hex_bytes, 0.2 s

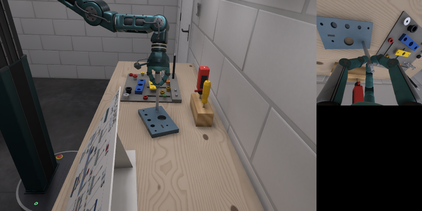R 13 386 849, 2 97 26, 6 -26 96, 8, tips 0 -12 152, 11 6 152, -11 6 152. Base. Camera 547, 2 51 86, 100 -4 0

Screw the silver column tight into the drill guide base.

80B8058057FB69ED78FFF800800800800800800800800800800800800
